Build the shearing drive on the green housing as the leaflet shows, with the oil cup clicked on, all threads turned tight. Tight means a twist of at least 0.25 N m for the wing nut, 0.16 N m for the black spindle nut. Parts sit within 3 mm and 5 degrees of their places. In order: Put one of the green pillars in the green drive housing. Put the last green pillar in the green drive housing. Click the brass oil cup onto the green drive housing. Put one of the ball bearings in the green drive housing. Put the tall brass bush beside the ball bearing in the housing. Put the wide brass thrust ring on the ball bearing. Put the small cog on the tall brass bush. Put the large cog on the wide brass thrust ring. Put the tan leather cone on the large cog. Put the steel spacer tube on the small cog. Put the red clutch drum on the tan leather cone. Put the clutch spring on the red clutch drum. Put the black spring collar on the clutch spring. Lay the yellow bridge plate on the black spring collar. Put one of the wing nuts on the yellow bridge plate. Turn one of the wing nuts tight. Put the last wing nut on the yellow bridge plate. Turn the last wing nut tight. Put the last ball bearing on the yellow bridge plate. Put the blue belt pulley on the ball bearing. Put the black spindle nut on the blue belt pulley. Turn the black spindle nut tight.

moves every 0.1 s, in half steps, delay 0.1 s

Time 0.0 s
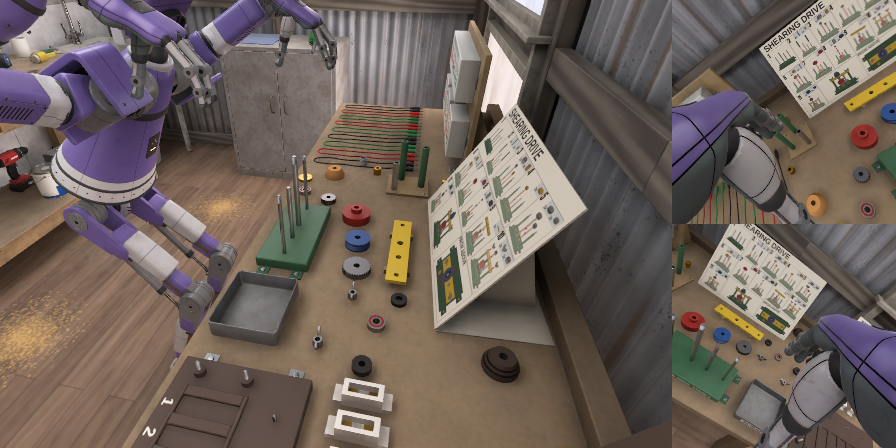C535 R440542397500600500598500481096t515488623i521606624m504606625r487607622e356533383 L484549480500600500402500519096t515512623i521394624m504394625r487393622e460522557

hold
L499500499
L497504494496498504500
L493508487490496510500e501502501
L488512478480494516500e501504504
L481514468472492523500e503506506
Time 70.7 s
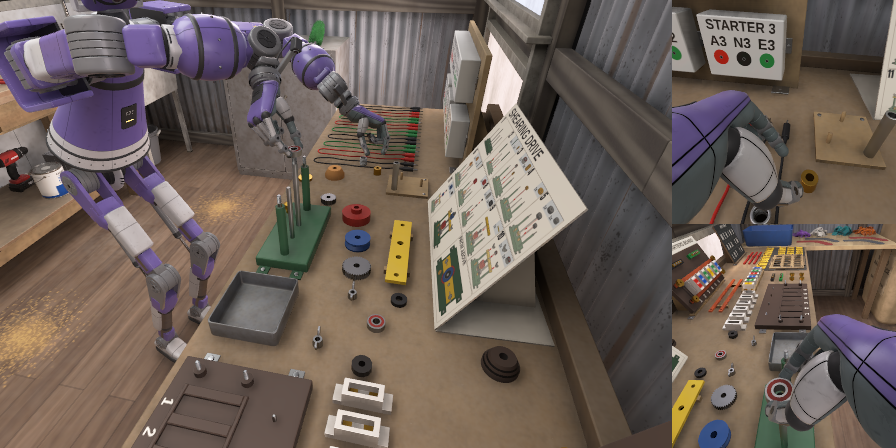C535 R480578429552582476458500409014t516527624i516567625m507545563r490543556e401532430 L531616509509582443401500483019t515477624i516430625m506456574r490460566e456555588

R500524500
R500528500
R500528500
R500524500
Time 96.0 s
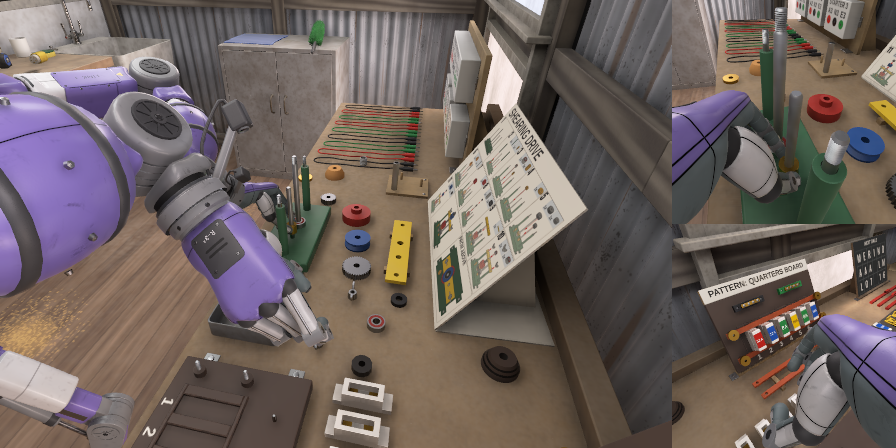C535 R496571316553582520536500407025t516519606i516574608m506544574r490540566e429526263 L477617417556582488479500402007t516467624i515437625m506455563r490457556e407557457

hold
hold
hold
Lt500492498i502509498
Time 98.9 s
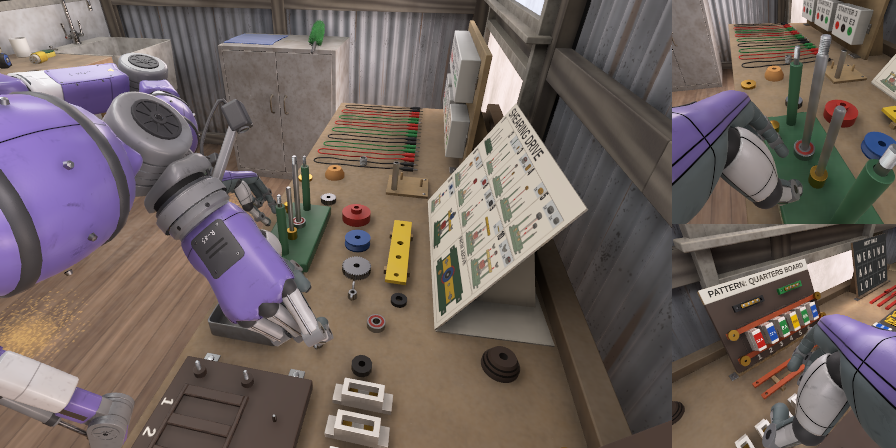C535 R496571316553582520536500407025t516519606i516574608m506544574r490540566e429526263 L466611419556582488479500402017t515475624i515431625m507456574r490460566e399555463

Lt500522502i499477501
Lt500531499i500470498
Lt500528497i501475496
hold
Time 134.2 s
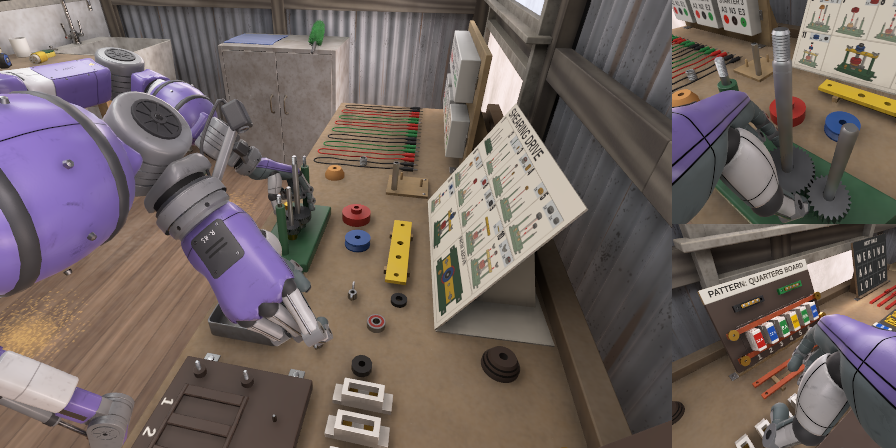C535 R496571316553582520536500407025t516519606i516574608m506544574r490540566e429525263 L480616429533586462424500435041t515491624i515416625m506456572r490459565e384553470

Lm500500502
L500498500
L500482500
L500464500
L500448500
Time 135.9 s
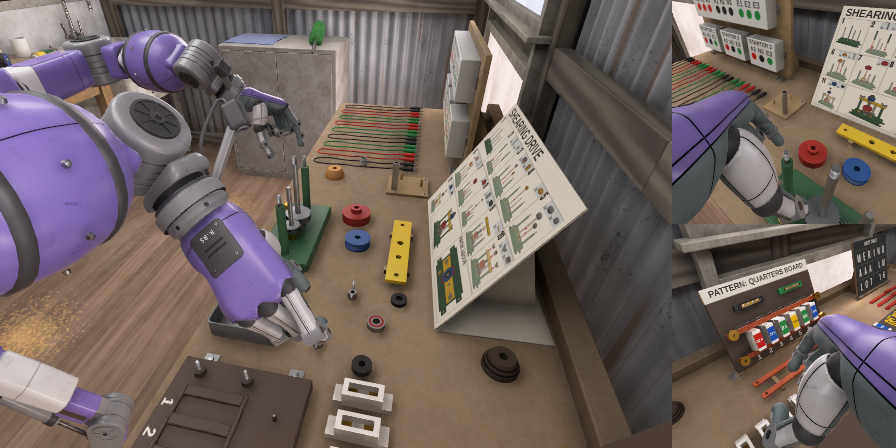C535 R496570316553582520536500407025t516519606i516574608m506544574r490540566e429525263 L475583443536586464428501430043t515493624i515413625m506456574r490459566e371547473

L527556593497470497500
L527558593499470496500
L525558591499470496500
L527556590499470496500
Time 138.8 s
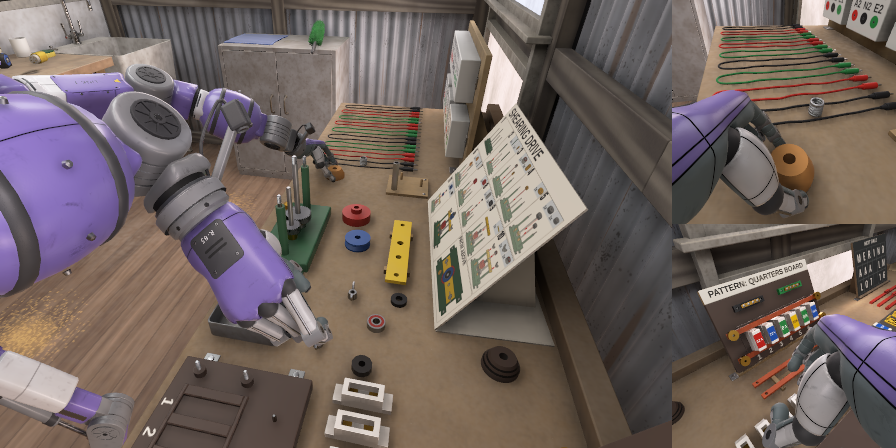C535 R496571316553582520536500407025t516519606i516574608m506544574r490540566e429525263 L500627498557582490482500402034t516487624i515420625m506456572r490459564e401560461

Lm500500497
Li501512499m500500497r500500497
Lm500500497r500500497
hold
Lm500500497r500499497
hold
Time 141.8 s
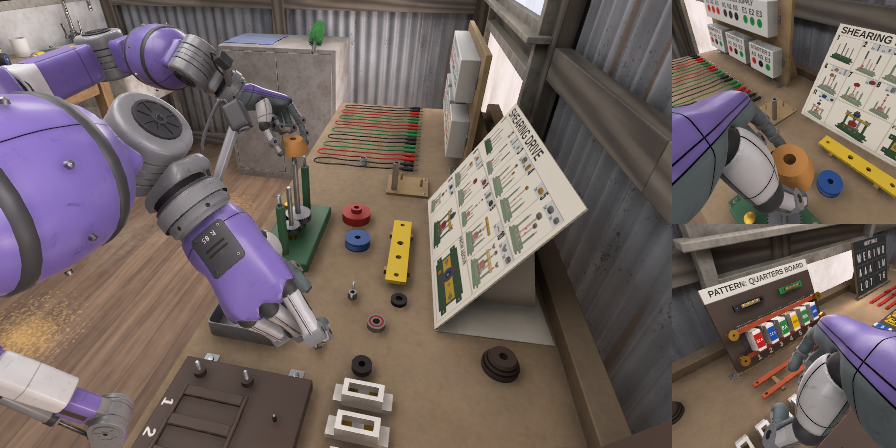C535 R496571316553582520536500407025t516519606i516574608m506544574r490540566e429525264 L480576429542582462433500426034t516486625i515420625m506455563r490457555e379543471

hold
hold
L500506500
L497512500
L497516500
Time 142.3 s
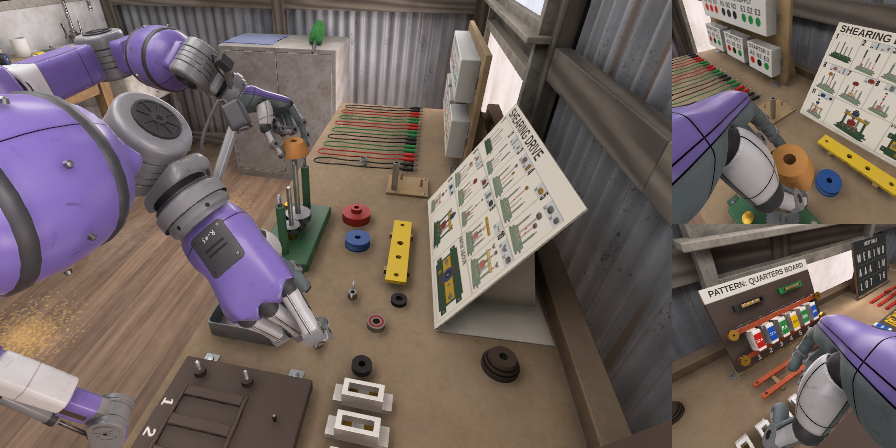C535 R496571316553582520536500407025t516519606i516574608m506544574r490540566e429525264 L480577429542582462433500426034t516486625i515420625m506455563r490457555e380543471

L500516500
L500522500
L500528500
L500530500
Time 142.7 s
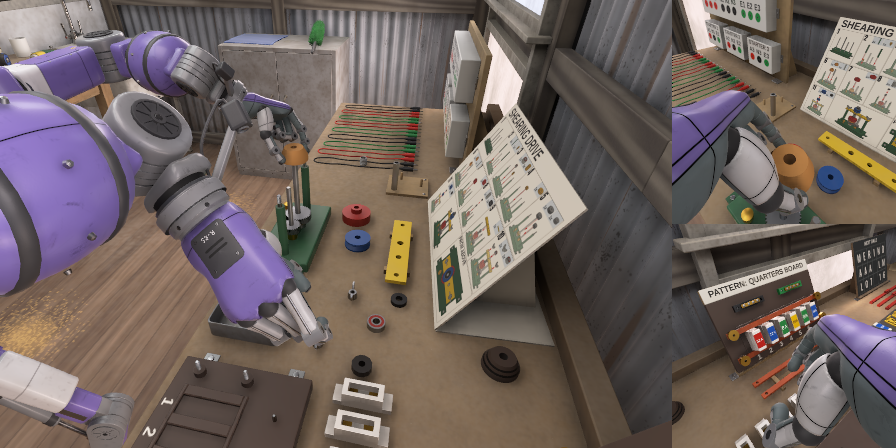C535 R496571316553582520536500407025t516519606i516574608m506544574r490540566e429525263 L480581429542582462433500426034t516486625i515420625m506455563r490457555e380544471

L500526500
L500516500
L500506500
hold
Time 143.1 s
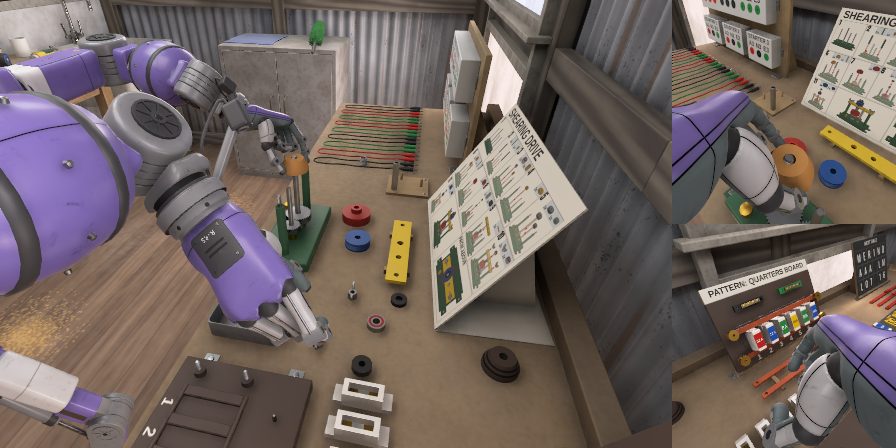C535 R496571316553582520536500407025t516519606i516574608m506544574r490540566e429525263 L480586429542582462433500426034t516486625i515420625m506455563r490457555e380546471

hold
L500518500
L500538500
L500564500
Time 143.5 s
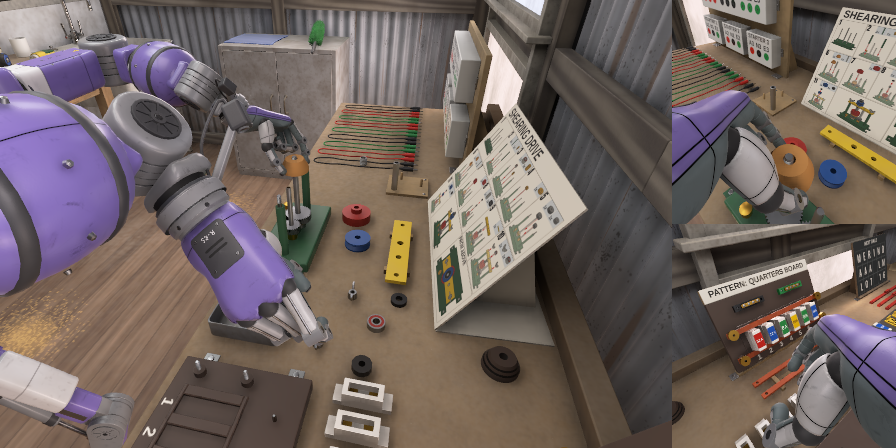C535 R496570316553582520536500407025t516519606i516574608m506544574r490540566e429525263 L480587429542582462433500426034t516486625i515420625m506455563r490457555e380546471

L500582500
L500590500
L500586500e513518496
L500564500e513510496
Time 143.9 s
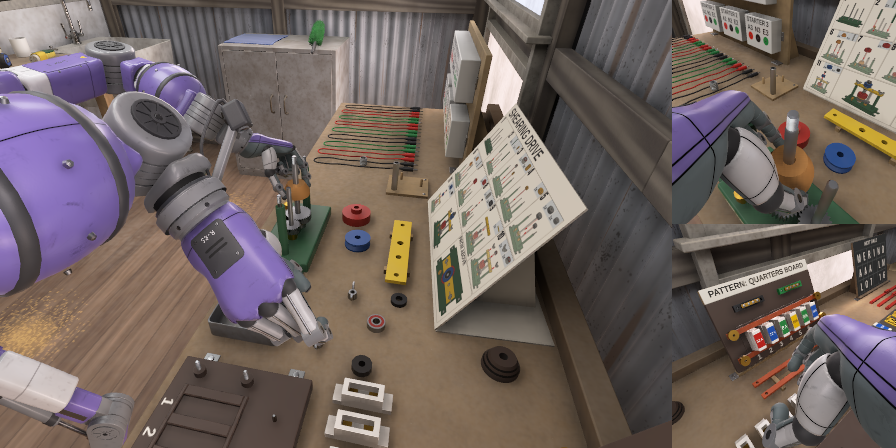C535 R496571316553582520536500407025t516519606i516574608m506544574r490540566e429525263 L480603429542582462433500426034t516486625i515420625m506455563r490457555e381550471

L499540499
L499518499
L500506500
hold
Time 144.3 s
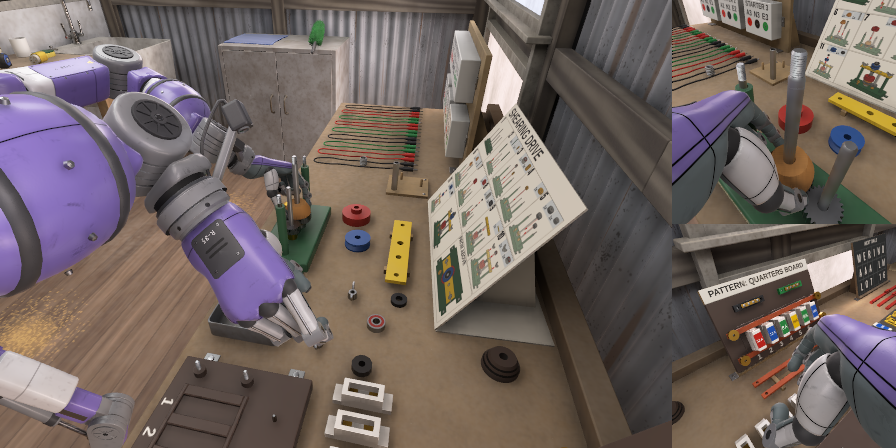C535 R496571316553582520536500407025t516519606i516574608m506544574r490540566e429525264 L480613429542582462433500426033t516486625i515420625m506455563r490457555e383552470

hold
Lt500494499i500506499
Lt501500500i500501500
Lt500501500i500499500
Lt500501500i500498500
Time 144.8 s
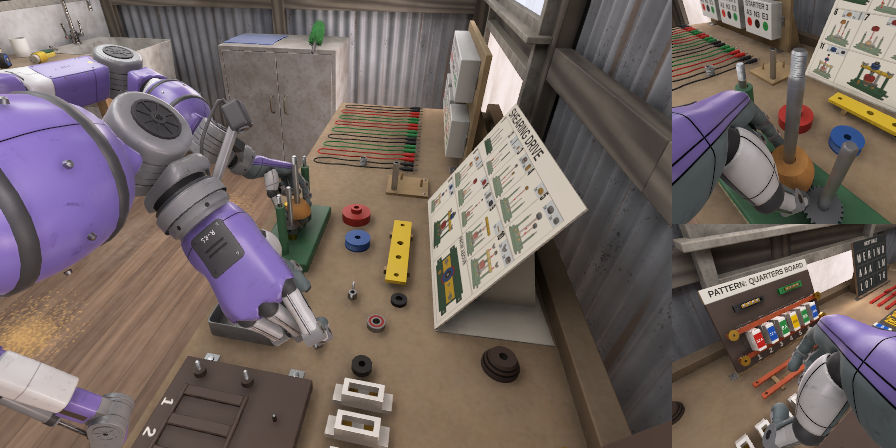C535 R496571316553582520536500407025t516519606i516574608m506544574r490540566e429525263 L480613429542582462433500426035t517487625i515420625m506455563r490457555e383552470

Lt500502500i501498500
Lt500503500i501497500
Lt499504500i500497500m500501504r500502504
Lm500502507r500503506
Lm500502508r500502507
Lt499501500m500500506r500501506
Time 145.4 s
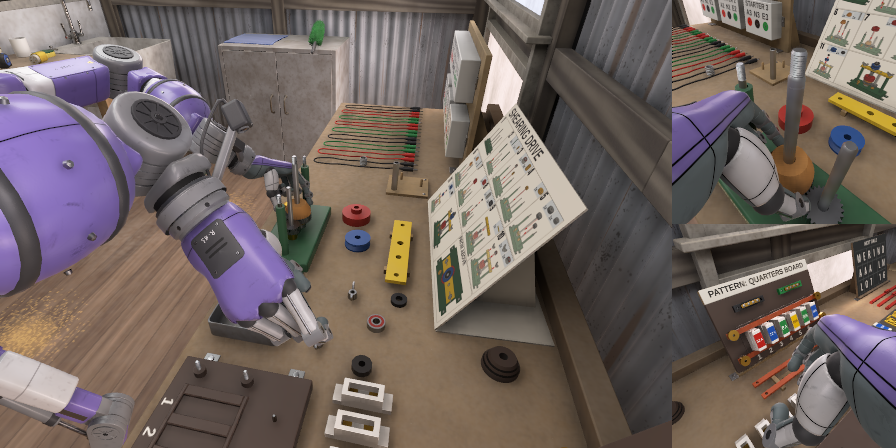C535 R496571316553582520536500407025t516519606i516574608m506544574r490540566e429525263 L480613429542582462433500426041t516491625i515415625m506457568r490459560e383552470

Lm500499504r500500505
Lm500499503
hold
hold
L500492500
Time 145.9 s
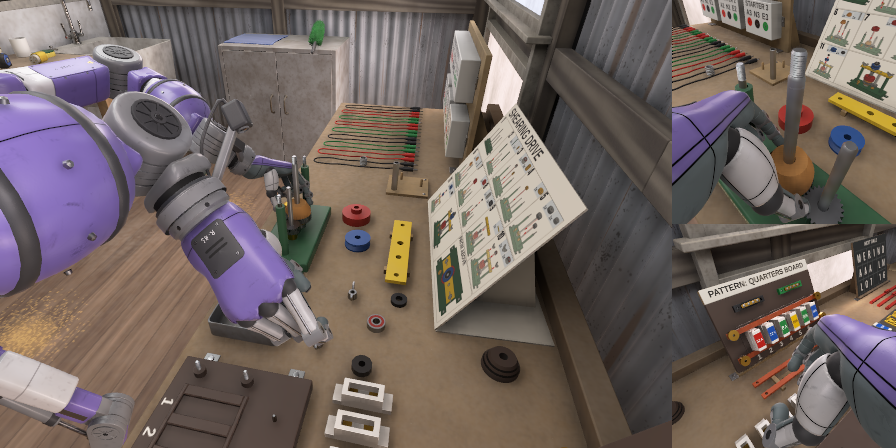C535 R496571316553582520536500407025t516519606i516574608m506544574r490540566e429525263 L480613429542582462433500426042t515492625i515415625m506456574r490459566e383552470

L500478500
L500460500
L500446500
L500438500
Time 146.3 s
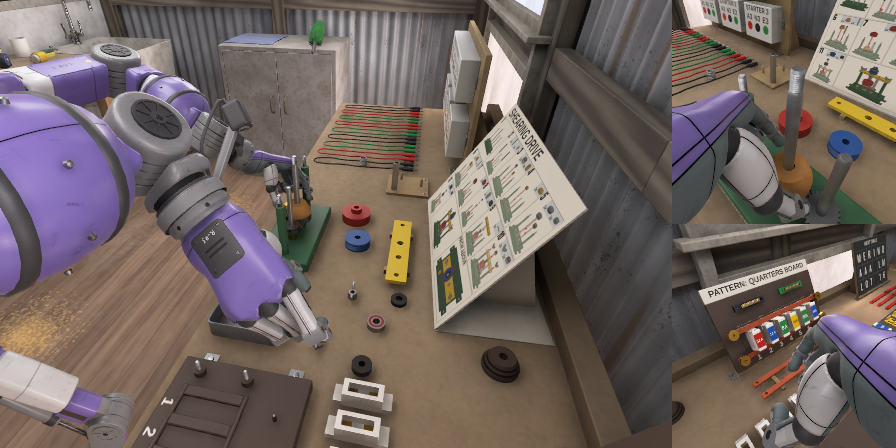C535 R496571316553582520536500407025t516519606i516574608m506544574r490540566e429525263 L480608429543582462433500426042t515492625i515415625m506456574r490459566e382551471

L500438500
L496440504
L487450512
L477458522
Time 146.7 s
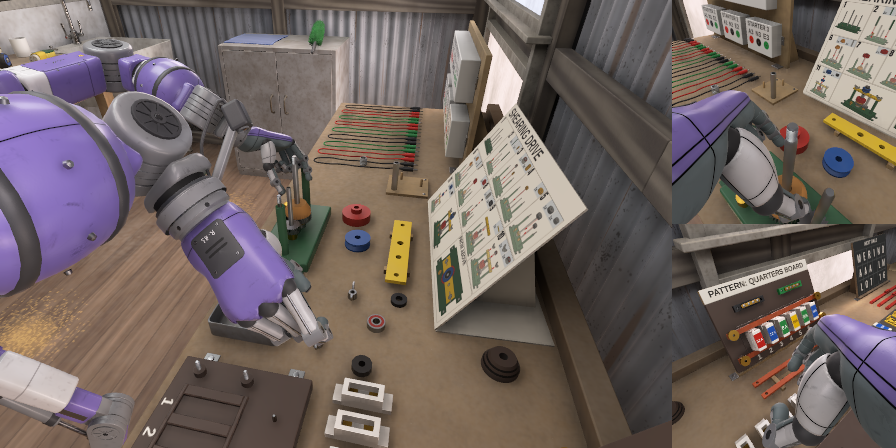C535 R496571316553582520536500407025t516519606i516574608m506544574r490540566e429525263 L479596429543582462433500426042t515492625i515415625m506456574r490459566e380548471

L469458529
L471452527500506500500t500496500i500506500
L478438523500516500500t500491500i500512500
L487432515500526500500t500490500i500512500
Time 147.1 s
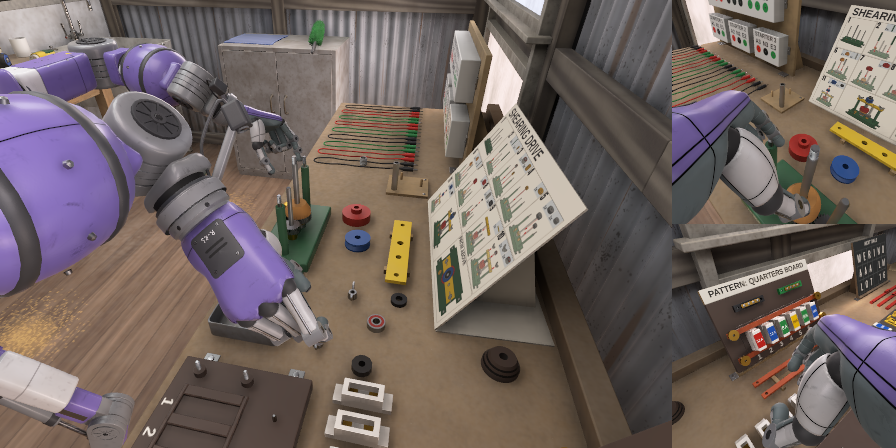C535 R496571316553582520536500407025t516519606i516574608m506544574r490540566e429525263 L474586434542582461432500427041t515492625i515416625m506456574r490459566e371548473

L495434510499530501500t500491500i500512500
L501448504500528500500t500491500i500505500
L503464500500522500500t500491500i500505500
L501478499500514500500t500498499i500505499
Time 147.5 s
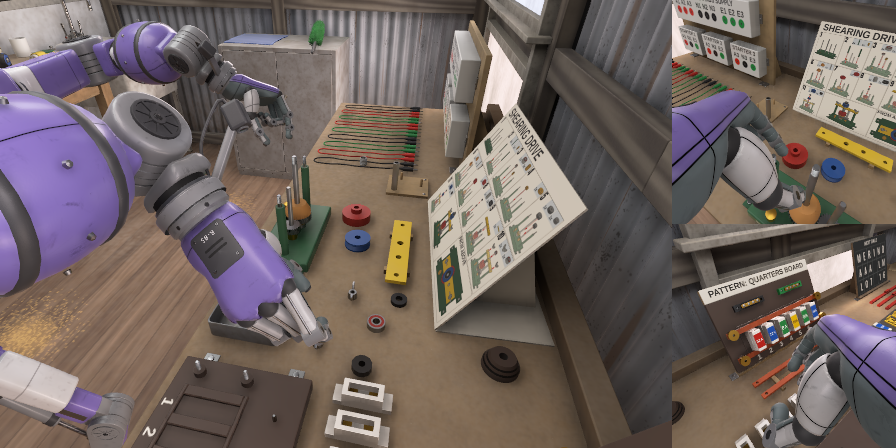C535 R496571316553582520536500407025t516519606i516574608m506544574r490540566e429525263 L472573436534582454419500441023t515480625i515430625m506456574r490459566e367547474

L500490500t500499500i500502500
Lt500497499i500502499
Lt500492499i500504499m500500499r500500499
Lt500499500i500499500m500501500r500501500
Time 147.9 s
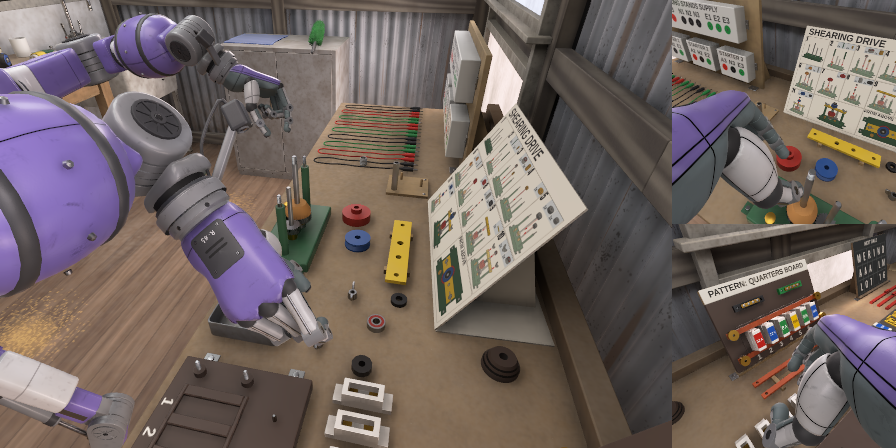C535 R496571316553582520536500407025t516519606i516574608m506544574r490540566e429525263 L472570436531582452416500446017t515476625i515433625m506456574r490459566e367546474

Lt500497500i500503500m500500499 B500501500
Lt500502501i500498501m500500501r500500501 B500503499
Lt500501500 B501506498
B501509497
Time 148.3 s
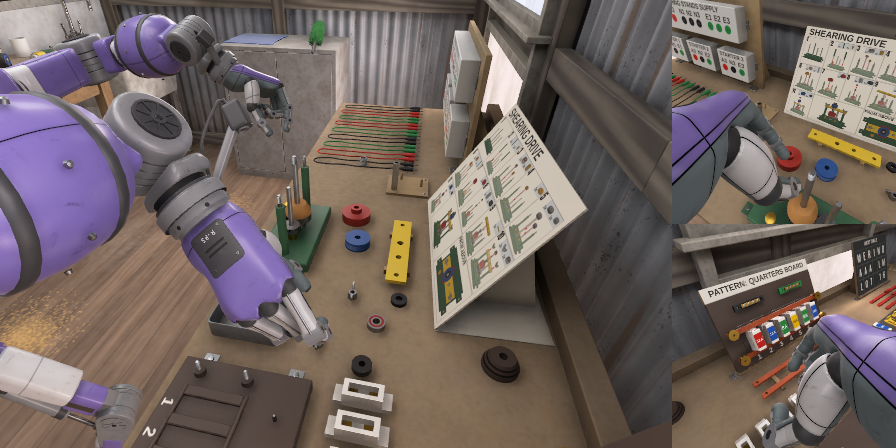C535 R496571316553582520536500407025t516519606i516574608m506544574r490540566e429525264 L472570436531582452416500446012t515472624i515435625m506457574r490460566e367546474

B502513495
B502516494
B503519493
B503522493
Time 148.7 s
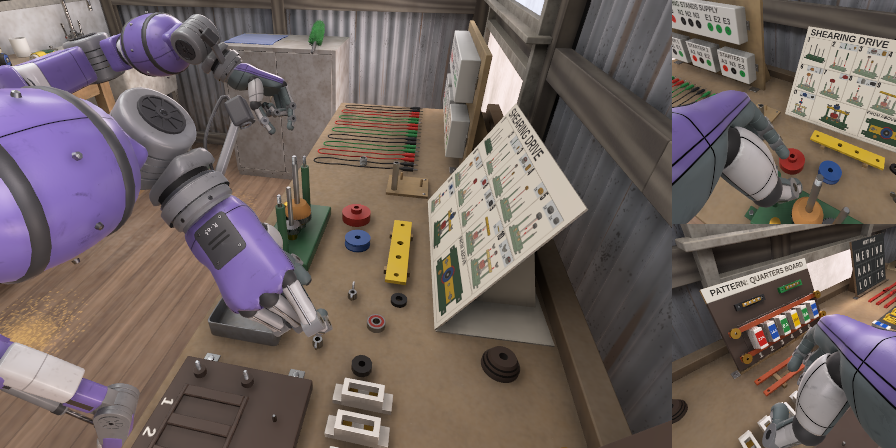C535 R496571319554582520535500406025t516519606i516574608m506544574r490540566e428525268 L474570440530582451415500447014t515474624i516433625m506456574r490460566e369546479

B503525492
B503528491
B504529490
B504532489
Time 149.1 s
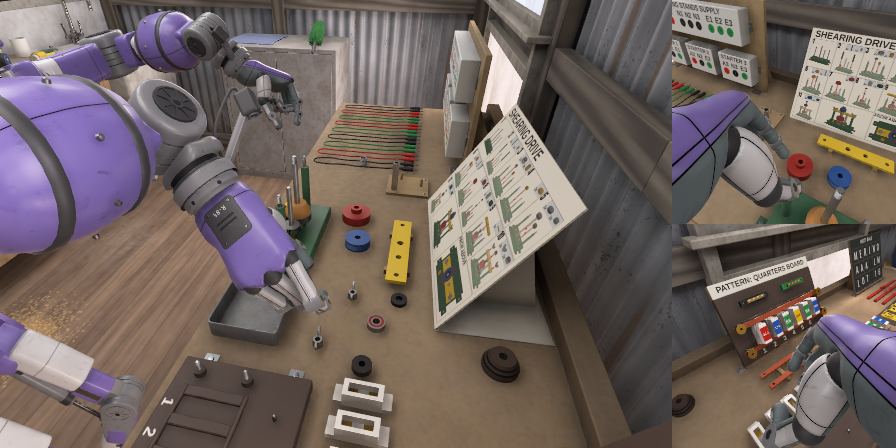C535 R496571326554582518533500405025t516519606i516574608m506544574r490540566e427525276 L477570447529582451414500449014t515474624i516433625m506456574r490460566e373546488

B505534488
B505536487
B505537487
B505538487
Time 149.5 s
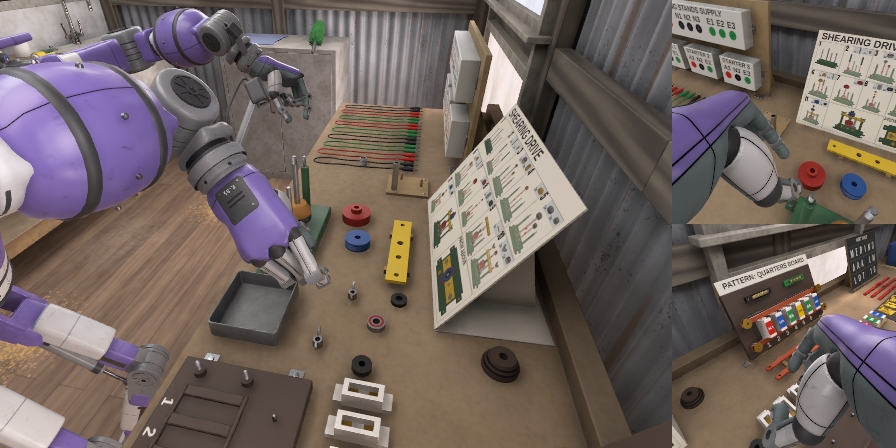C535 R497570335555582517529500404025t516519606i516574608m506544574r490540566e426525287 L481570456527582450412500452014t515474624i516433625m506456574r490460566e379546501

B505539486
B506540486
B506541486
B506541486
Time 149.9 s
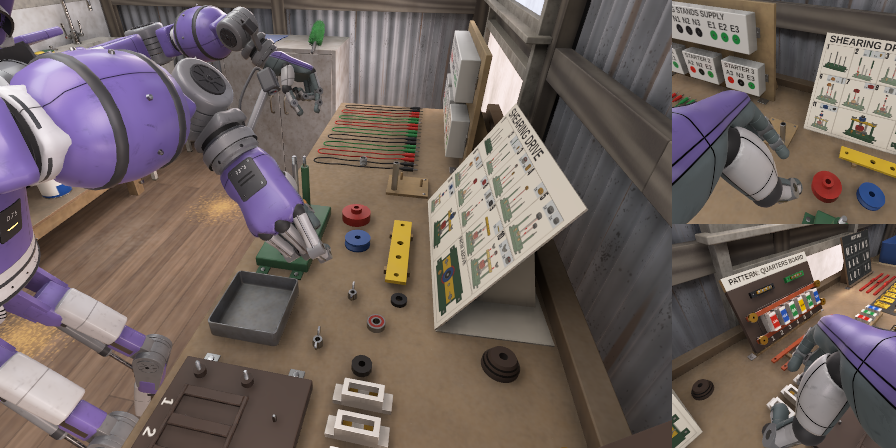C535 R497571345555582514526500403025t516519606i516574608m506544574r490540566e425525300 L487570467525582449410500455014t515474624i516433625m506456574r490460566e387546516

B505541486
B505541485
B505541486
B506539486
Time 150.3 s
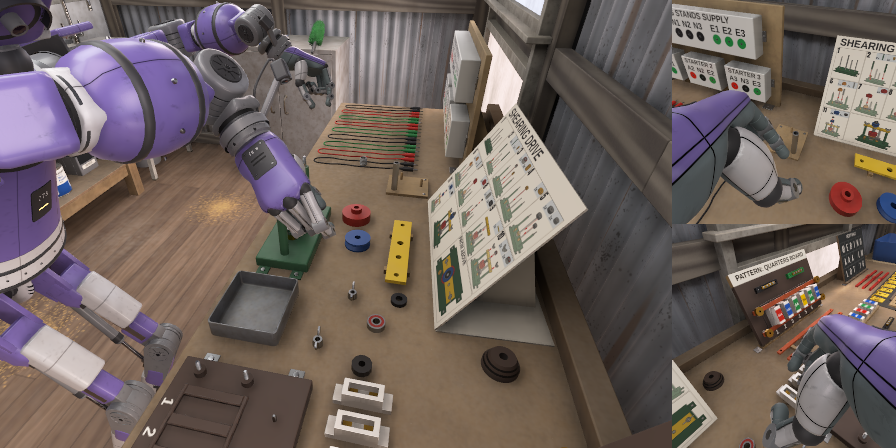C535 R499571356556582512522500402025t516519606i516574608m506544574r490540566e424525314 L493570478523582448409500459014t515474624i516433625m506456574r490460566e395546531

B506538487
B505537487
B504535488
B504534488
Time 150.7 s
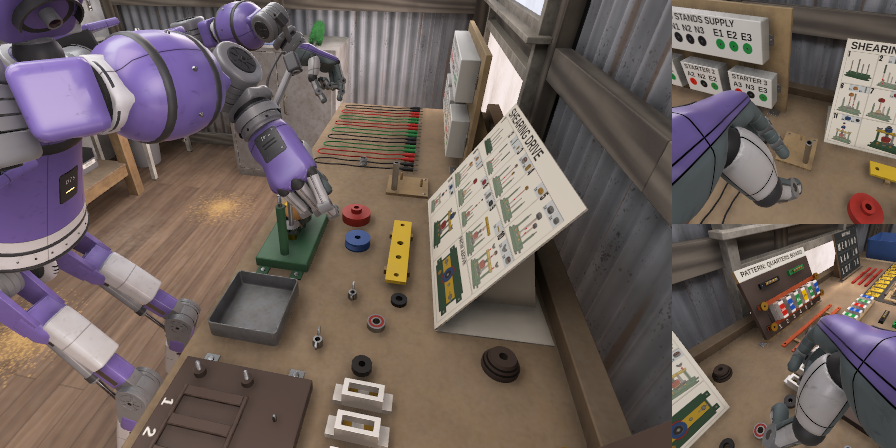C535 R501571366556582510518500402025t516519606i516574608m506544574r490540566e424525327 L500570488521582447407500463014t515474624i516433625m506456574r490460566e404546545

B504531489
B504529490
B504527491
B504524492
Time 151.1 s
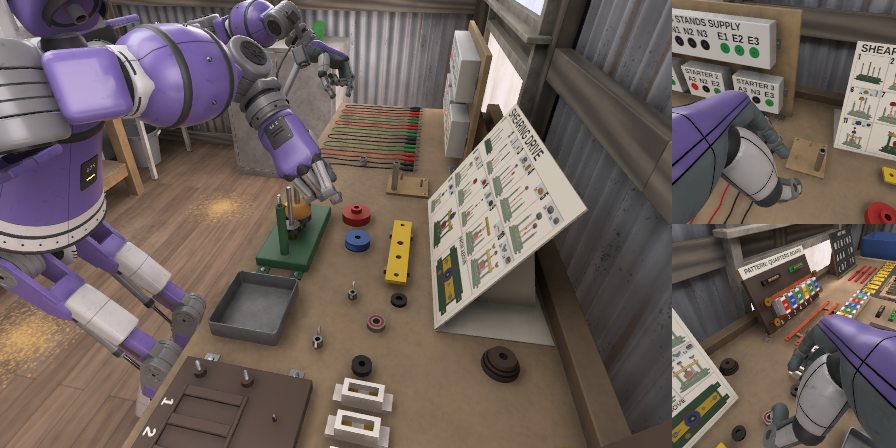C535 R502571374557582508514500401025t516519606i516574608m506544574r490540566e425525338 L505570497519582446406500466014t515474624i516433625m506456574r490460566e411546557

B503521493
B502518494
B502515494
B502512495
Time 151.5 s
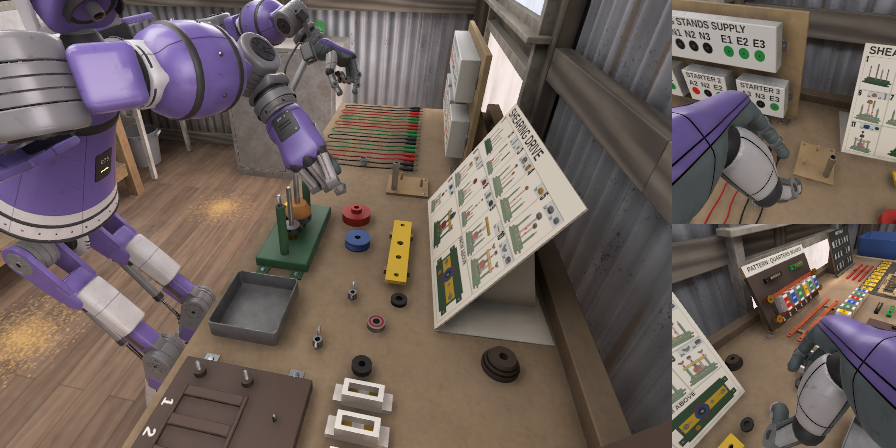C535 R504571380557582507512500401025t516519606i516574608m506544574r490540566e425525345 L509571503518582446405500468014t515474624i516433625m506456574r490460566e417546564

B501509497
B500506499
hold
hold
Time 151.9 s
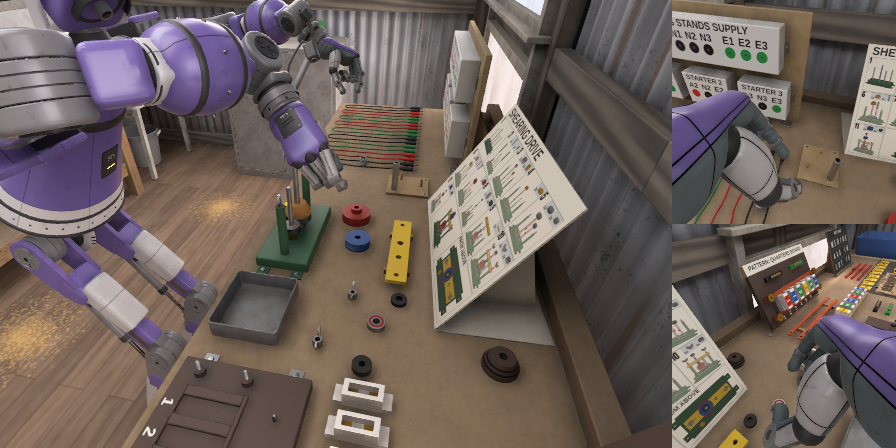C535 R504571383557582506511500401025t516519606i516574608m506544574r490540566e426525349 L511571505518582445405500469014t515474624i516433625m506456574r490460566e419546568

hold
hold
hold
hold
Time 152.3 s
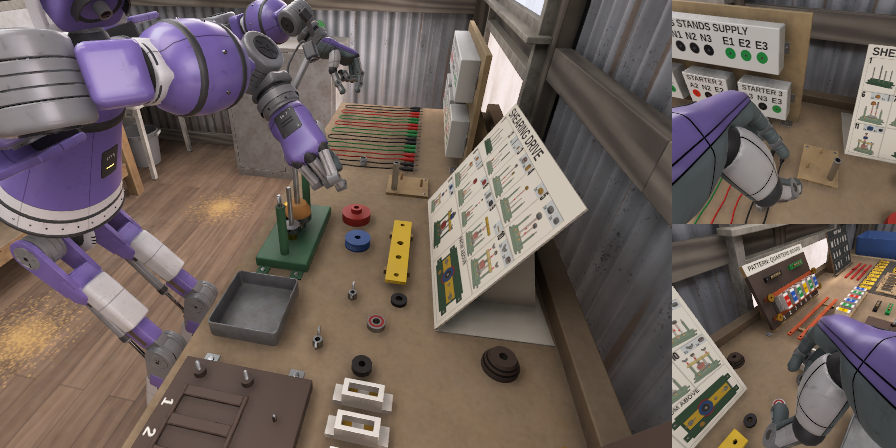C535 R504571383557582506511500401025t516519606i516574608m506544574r490540566e426525349 L511570505518582446405500469014t515474624i516433625m506456574r490460566e419546568

R492500486500496500500 L510510493500504500500
R484500466500492500500 L522522485500510500500
R472500438500484500500 L539540472500518500500
R466500422500480500500 L555552462500524500500
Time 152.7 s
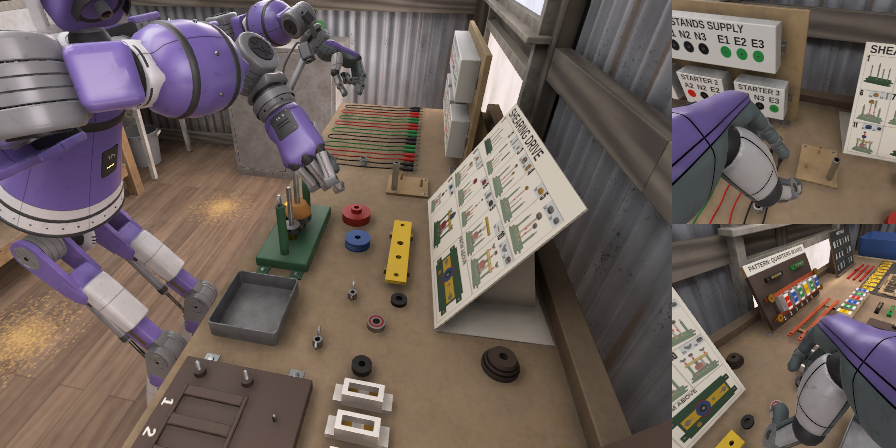C535 R503571380557582508514500401025t516519606i516574608m506544574r490540566e423526346 L513573504516582445404499472014t515474624i516433625m506456574r490460566e421546567

R467500430500482500500 L565564456500528500500
R478500453500488500500 L568566456500530500500
R489500477500492500500 L569568457499530499500
L567564457500530497500
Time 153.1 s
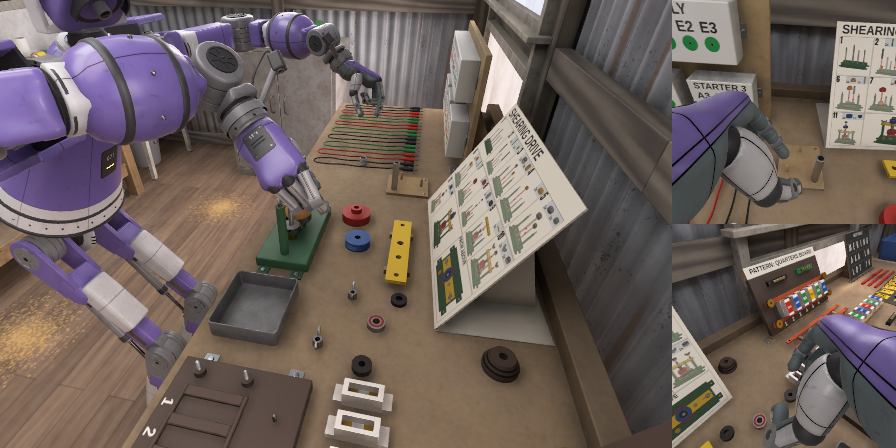C535 R496571366555582514526500403025t516519606i516574608m506544574r490540566e408530334 L525585495504582443400499491014t515474624i516433625m506456574r490460566e434547560

R500500500 L567566454500530497500
L564562457500526497500
L548546469500520500500
L532530478500514500500e534518454
